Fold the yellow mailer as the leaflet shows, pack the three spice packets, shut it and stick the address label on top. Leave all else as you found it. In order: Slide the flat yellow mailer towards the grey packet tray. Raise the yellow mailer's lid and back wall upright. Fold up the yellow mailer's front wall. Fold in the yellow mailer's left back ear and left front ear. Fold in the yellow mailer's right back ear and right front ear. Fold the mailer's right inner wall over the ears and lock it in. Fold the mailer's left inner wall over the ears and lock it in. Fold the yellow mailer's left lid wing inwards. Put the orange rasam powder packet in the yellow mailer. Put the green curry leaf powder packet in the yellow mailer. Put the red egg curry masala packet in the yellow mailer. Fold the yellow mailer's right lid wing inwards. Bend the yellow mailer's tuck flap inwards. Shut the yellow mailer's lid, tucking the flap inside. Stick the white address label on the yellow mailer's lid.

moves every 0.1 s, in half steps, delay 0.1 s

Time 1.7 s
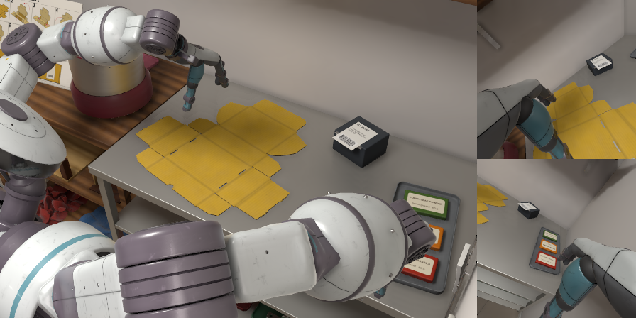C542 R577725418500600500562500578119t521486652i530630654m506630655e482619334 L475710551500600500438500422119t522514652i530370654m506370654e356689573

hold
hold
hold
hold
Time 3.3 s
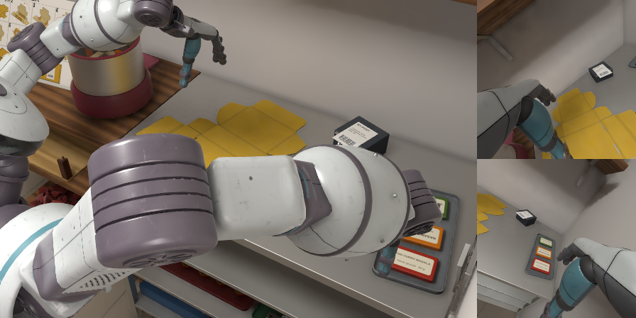C542 R576705417501600500562499578119t521486652i530630654m506630655e479598341 L474690550500600500438500422119t522514652i530370654m506370654e362686571

R498458499e496456509 L501460498e507476493
R500458500e496454509 L501460498e507476493
R500460500e499456509 L500460500e504474493
R500458500e499456509 L500458500e504472493
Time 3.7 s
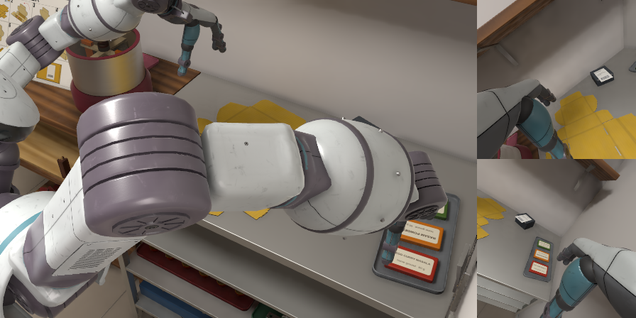C542 R576696417501600500562499578119t521486652i530630654m506630655e478588343 L474681550501600501437501422119t522514652i530370654m506370654e363681570

R500458500e499454509 L500456500e507472493
R500456500e499452509 L500456500e506472492
R500456500e499452509 L500458500e506470492
R500456500e498454506 L500458500e506472492
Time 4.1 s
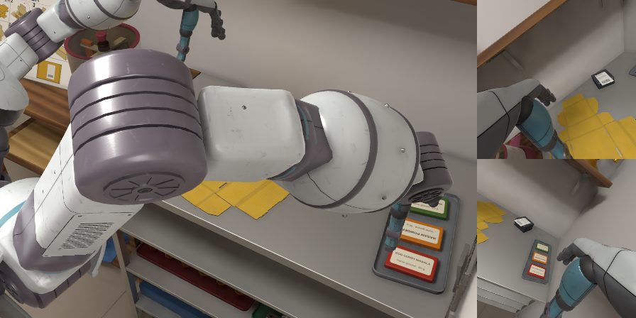C542 R576687417501600500562499578119t521486652i530630654m506630655e477578345 L474672550500600501437501422119t522514652i530370654m506370654e365675568

R500458500e499456504 L500456500e507474490
R500460500e502456504 L500460500e508476488
R502462501e505456503 L500464500e506478487
R502472501e511458502 L502472501e502482487
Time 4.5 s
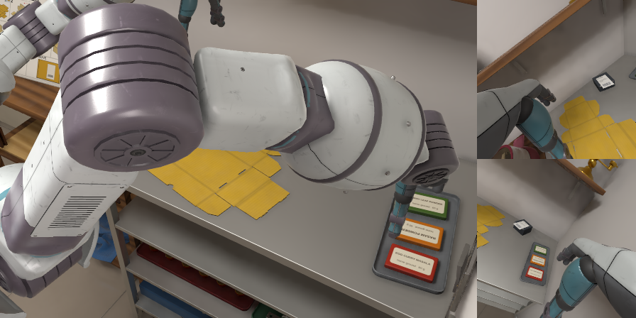C542 R576677417501600500562499578119t521486652i530630654m506630655e477566346 L474662550501600501438501422119t522514652i530370654m506370654e366668565

R500484500499500502500e511470502 L502486501499500502500e506496487
R500496500e507486504 L502500501e511512491
R502504501 L502508501e508518496
L501500503500500500500
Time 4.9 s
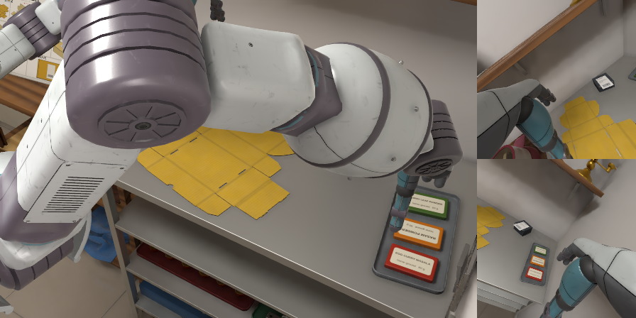C542 R576676417500600499562500578119t521486652i530630654m506630655e479562347 L474661550500600500438500422119t522514652i530370654m506370654e368669563

hold
hold
hold
L501500498
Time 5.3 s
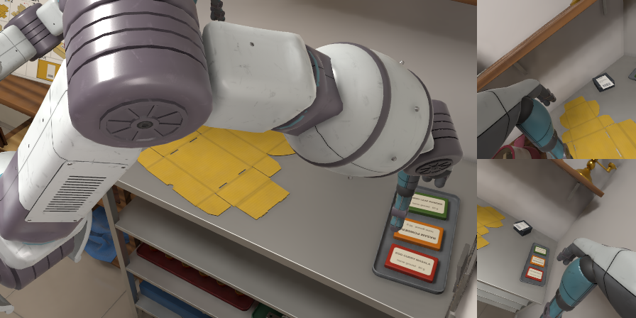C542 R576675417500600500562500578119t521486652i530630654m506630655e479562347 L474661550500600500437500422119t522514652i530370654m506370654e368669563

R500500500 L502508501499502502500
L501520503498506503500
L497532505497512505500e494528498
L497542505494516506500e492540497
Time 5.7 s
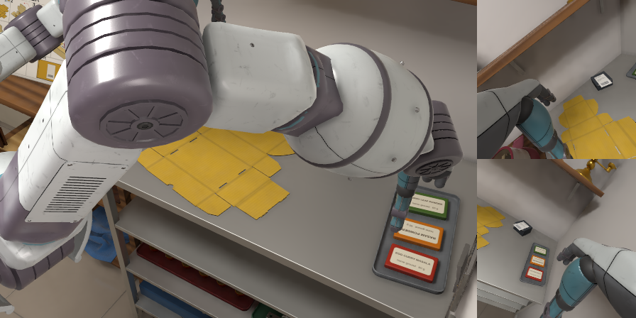C542 R577675417500600500562500578119t521486652i530630654m506630655e479562347 L474664551498600499435498424119t522514652i530370654m506370654e367670563

L496554507493518507500e491546496
L496566507493522507500e486552496
L494574506493524507500e483560493
L491582506492528509500e479566491
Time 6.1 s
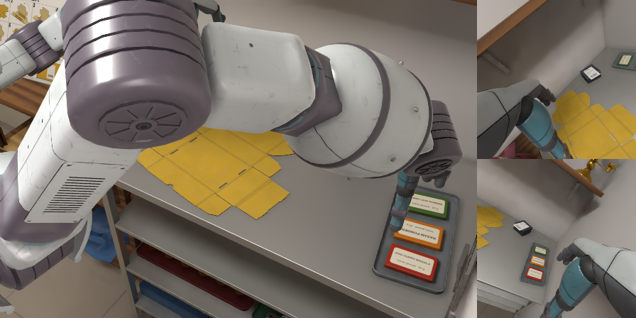C542 R576675417500600500562500578119t521486652i530630654m506630655e479562347 L473676552492600495425491435119t522514652i530370654m506370654e365680562

L488590507490530508500e476570486
L487596506489530505500e472574484
L483598503489532505500e469576482
L482604502491532503500e467578478
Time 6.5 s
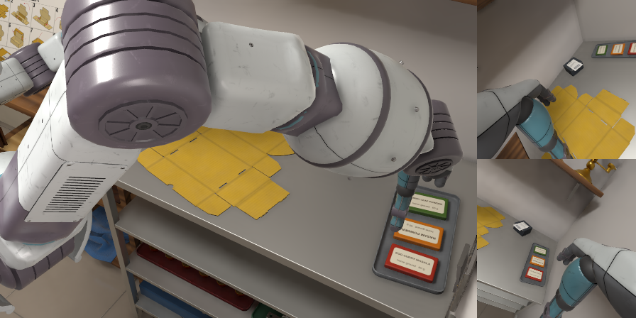C542 R576675417500600500562500578119t521486652i530630654m506630655e479562347 L470696552485598490413482454119t522514652i530370654m506370654e360695560

L480600501492532502500e463574476
L477602499490532501500e463572473
L475600498491530499500e461570472
L473596497492528497500e461566469
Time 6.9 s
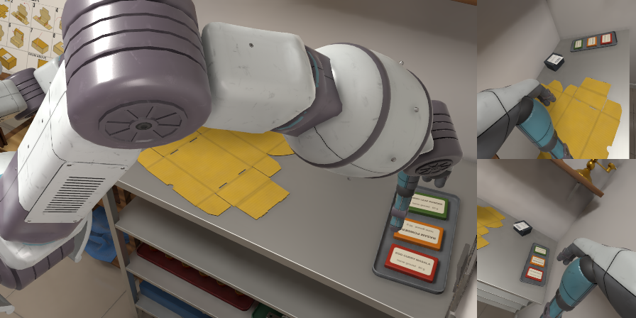C542 R576675417500600500562500578119t521486652i530630654m506630655e479562347 L465720552481597487404479480119t522514652i530370654m506370654e350715553

L473590494492526497500e462560470
L473584494493524496500e462554470
L476578493495520497500e466548472
L477568495495518497500e469540475
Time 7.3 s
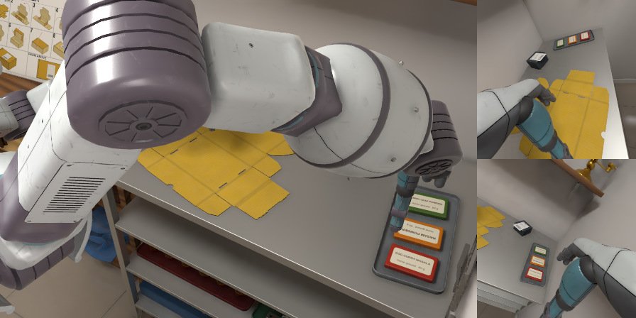C542 R576675417500600500562500578119t521486652i530630654m506630655e479562347 L459738551482597486402481498119t522514652i530370654m506370654e342727547

L480560494496516495500e472534477
L482550495498512496500e476528479
L486538496499508497500e482522483
L491524496498506499500
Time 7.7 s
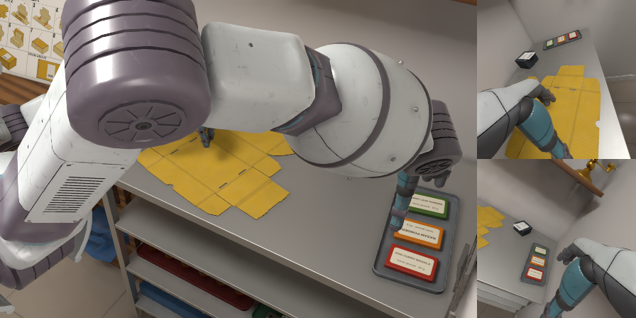C542 R576675417500600500562500578119t521486652i530630654m506630655e479562347 L455749550483598486402484508119t522514652i530370654m506370654e337733542

L494514498498504499500
hold
hold
hold
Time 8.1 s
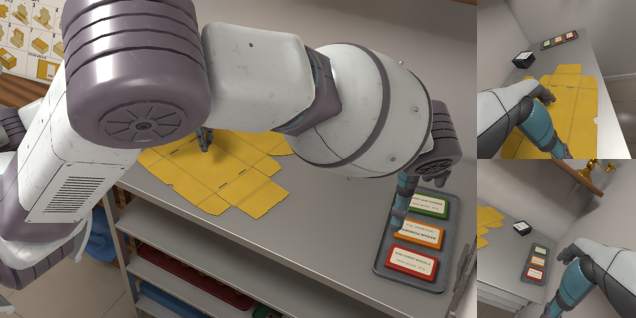C542 R576675417500600500562500578119t521486652i530630654m506630655e479562347 L455751550484598486402485510119t522514652i530370654m506370654e336734542

L501528498
L502554501
L500562500
L502548501502500501500
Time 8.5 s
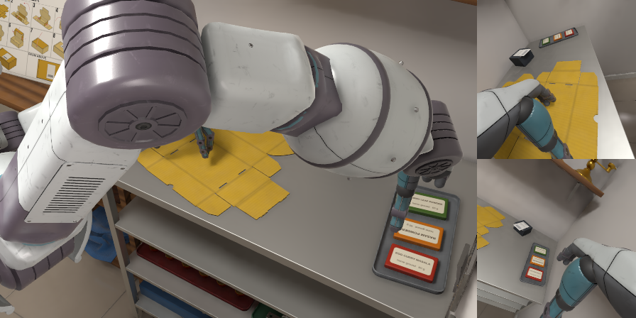C542 R576675417500600500562500578119t521486652i530630654m506630655e479562347 L455760550483597485402485510119t522514652i530370654m506370654e334737539

L500538500
L500530500
L500522500
L499522497
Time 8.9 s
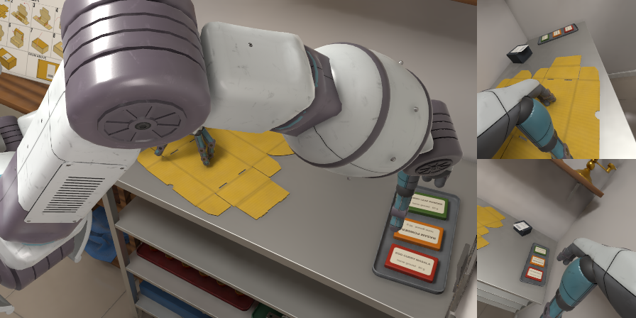C542 R576675417501600500562500578119t521486652i530630654m506630655e479562347 L455764550484598486402486510119t522514652i530370654m506371654e334738538

L507520490m499498501
L515520481
L525518469m500496501
L533518457m502492501
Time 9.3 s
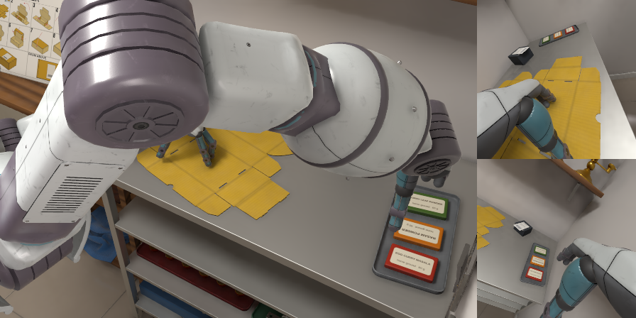C542 R576675417501600500562500578119t521486652i530630654m506630655e479562347 L458765547487598487401488509119t522514652i530370654m503377654e334740537

L539518452m503489501
L540518450m503488501
L543520449m503487500
L542520451m503488500
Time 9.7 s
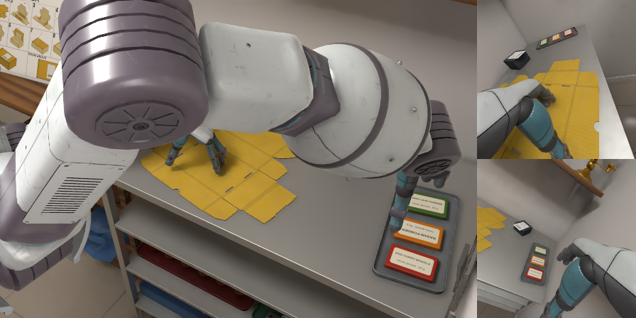C542 R576675417501600500562500578119t521486652i530630654m506630655e479562347 L465765539487598488401488508119t522514652i530370654m505373655e340741535

L539520452
L538520453m503489500
L534520456m503491499
L529520464
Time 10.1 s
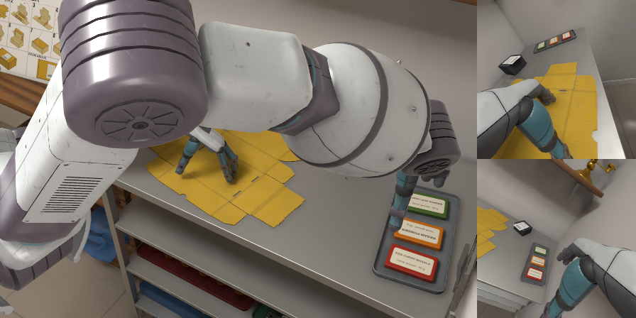C542 R576675417501600500562500578119t521486652i530630654m506630655e479562347 L473765530487598487401488508119t522514652i530370654m506367655e347743533

L517520478m502495500
L507516490m502497500
L497506498m501499501
L494490501m501500501
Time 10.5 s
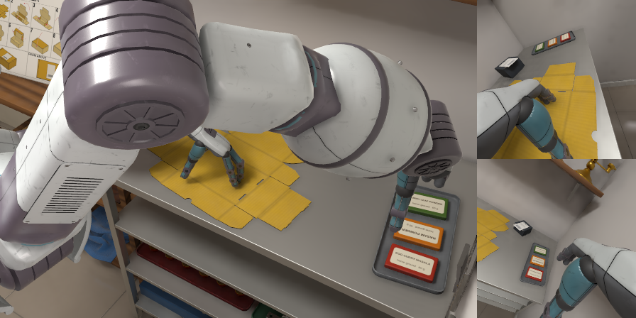C542 R576675417501600500562500578119t521486652i530630654m506630655e479562347 L476765527487598487401488509119t522514652i530370654m507363654e351744531

L497462501m501503501
L500438500m500505501
L500452500m499505500
Lm498504500
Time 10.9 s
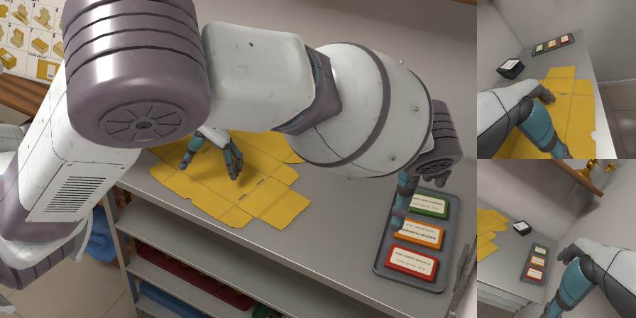C542 R577675417500600500562500578119t521486652i530630654m506630655e479562347 L475755527483598486402485510119t522514652i530370654m507367655e354740534

hold
hold
hold
hold
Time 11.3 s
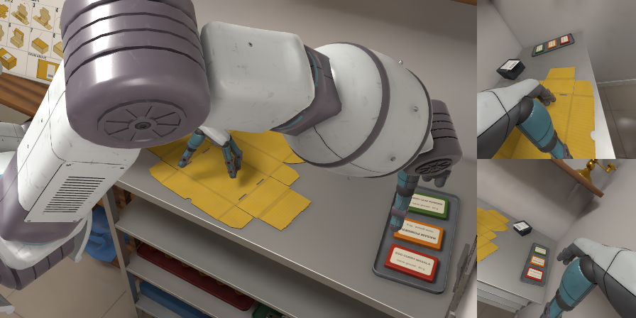C542 R576675417500600500562500578119t521486652i530630654m506630655e479562347 L475756527483598486402484510119t522514652i530370654m506369655e355740534

L509502497498476499500
L519506493499450497500
L522510493501440498500
L523508494502440497500
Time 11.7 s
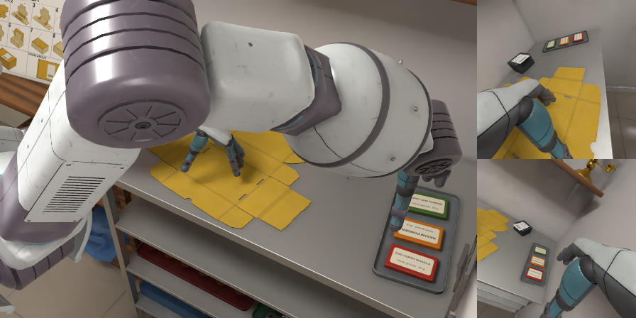C542 R576675417500600500562500578119t521486652i530630654m506630655e479562347 L478756526488598481403485482119t522514652i530370654m506369655e355743531

L524508492502440497500
L523508491502440497500
L523510491504438498500
L523508491504438498500
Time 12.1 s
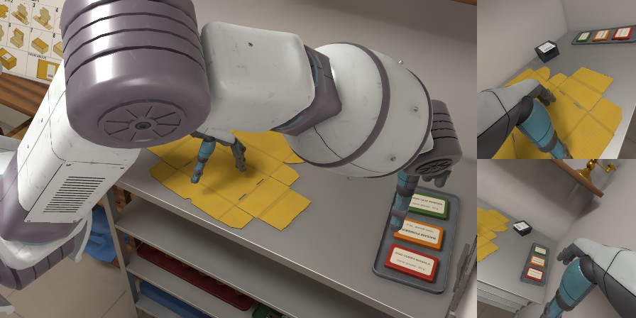C542 R576675417500600500562500578119t521486652i530630654m506630655e479562347 L484758524499598479420487442119t522514652i530370654m506369655e359750522

L524508489503440499500
L524508489503440499500e537502484
L524510489503440499500e536482507
L522510493506444499500e533470522
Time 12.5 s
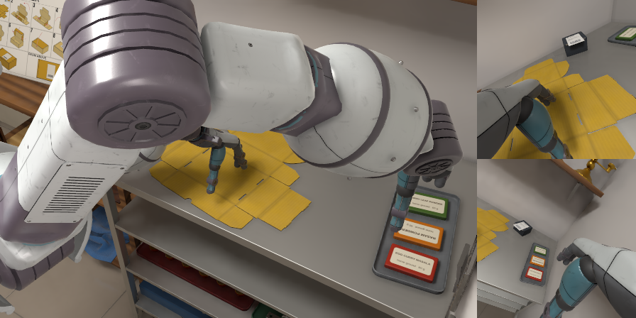C542 R576675417500600500562500578119t521486652i530630654m506630655e479562347 L489760522508598482452488413119t522514652i530370654m506369655e367751518

L513520494503464499500e518472527
L506530499e498486518
L499532502
L500524500
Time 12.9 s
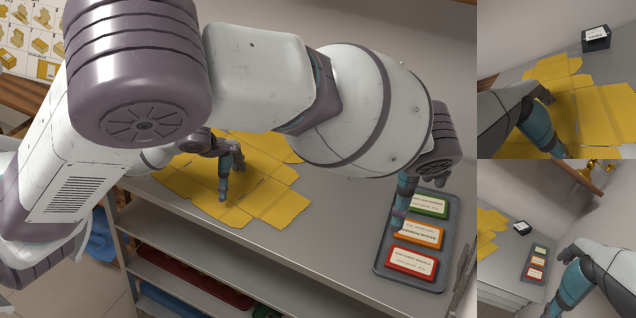C542 R576675417500600500562500578119t521486652i530630654m506630655e479562347 L491764522511598485467489406119t522514652i530370654m506369655e369747521

L498520499
L499520497
L507520493
L514518486
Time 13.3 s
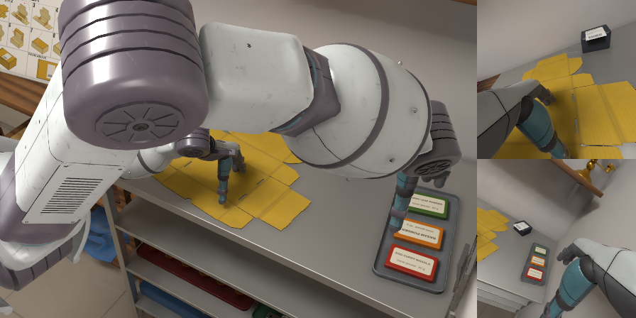C542 R576675416501600500562500578119t521486652i530630654m506630655e479562347 L491765522512598488467492406119t522514652i530370654m506369654e368748521

L524516475
L531516468m503502502
L533516464m503505502
L535516461m504507503e531502482
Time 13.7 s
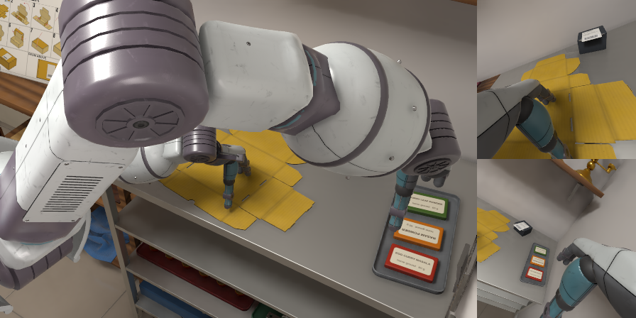C542 R576675417501600500562500578119t521486652i530630654m506630655e479562347 L496766517512599489468493405119t522514652i530370654m504364653e372748518

L535516461m504509503
L533514464m504511503
L521514476m503513503
Lm503514503
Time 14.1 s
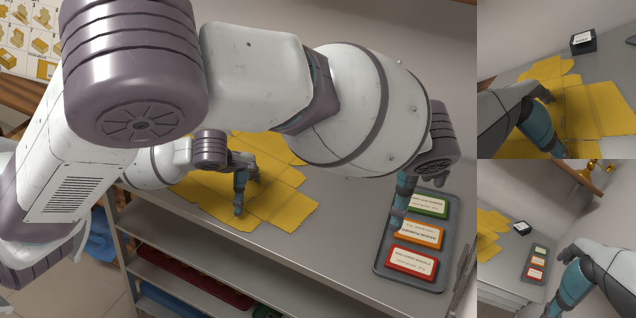C542 R576675417501600500562500578119t521486652i530630654m506630655e479562347 L502766510512599489468493406119t522514652i530370654m506365653e380748515

Lm502513503
Lm501513503
L502516494m501513503
L502522494m500513503
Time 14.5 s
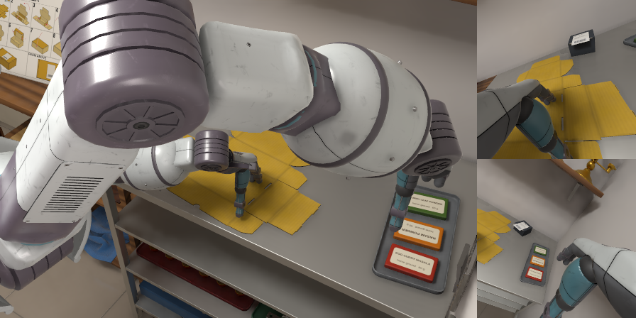C542 R576675417501600500562500578119t521486652i530630654m506630655e479562347 L502766510512599489468493406119t522514652i530370654m507368654e380748515

L502530494
L506530487
L512528479m499512503
L519528472m500513503
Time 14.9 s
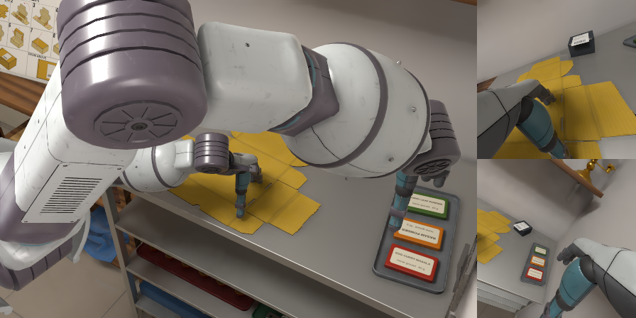C542 R576675417501600500562500578119t521486652i530630654m506630655e479562347 L503766510513599491468495405119t522514652i530370654m506367654e380748514

L524528468m501515503
L526526464e518504481
L523526465m502516503
L521526468m503516503
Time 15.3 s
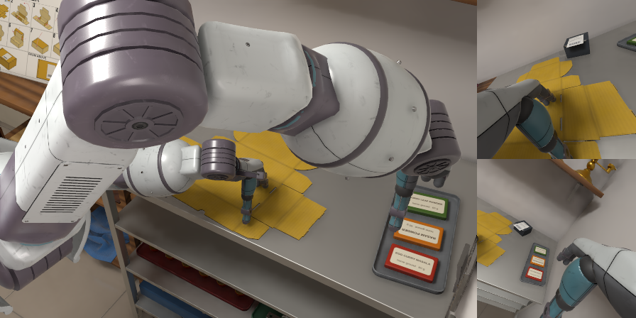C542 R576675417501600500562500578119t521486652i530630654m506630655e479562347 L508766504513599492468496405119t522514652i530370654m504368654e386747511

L518526473
hold
L506526487m503516503
hold
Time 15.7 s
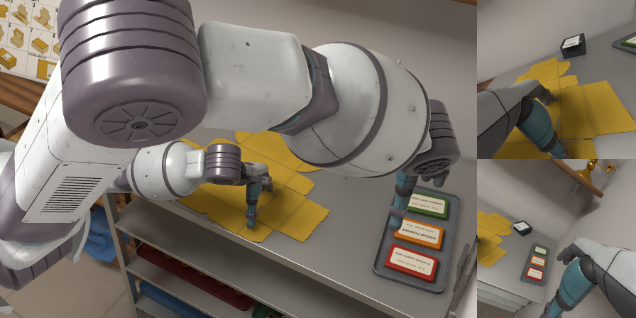C542 R576675417501600500562500578119t521486652i530630654m506630655e479562347 L510766501513599491468496405119t522514652i530370654m505370654e388747509

Lm502514504
L502526497
L507528504m501511504
L509528511m501509503
